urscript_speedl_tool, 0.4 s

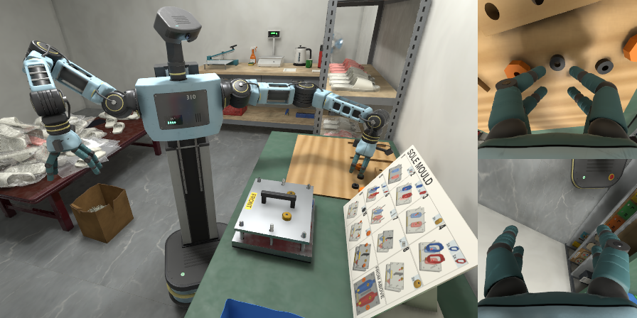R -531 406 694, 0 100 0, 97 0 24, 112, tips 19 -66 131, 19 66 131, -19 66 131, -19 -66 131. L 471 556 906, -12 99 7, -52 0 -85, 33, tips 19 25 131, 19 -25 131, -19 -25 131, -19 25 131. Base. Camera 603, -1 48 88, 100 3 0

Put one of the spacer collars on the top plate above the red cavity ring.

speedl(in_tool([0.000, 0.000, 0.000, 0.00, 0.00, 0.00]), a=5) # right
rq_move(0) # right
set_thumb([0.000, 0.000, 0.000]) # right
set_index([0.000, 0.000, 0.000]) # right
set_middle([0.000, 0.000, 0.000]) # right
set_ring([0.000, 0.000, 0.000]) # right
speedl(in_tool([0.004, 0.000, 0.036, 0.00, 0.00, 0.00]), a=5) # left
rq_move(180) # left
set_thumb([0.000, 0.000, 0.000]) # left
set_index([0.000, 0.000, 0.000]) # left
set_middle([0.000, 0.000, 0.000]) # left
set_ring([0.000, 0.000, 0.000]) # left
set_base([0.000, 0.000, 0.000])
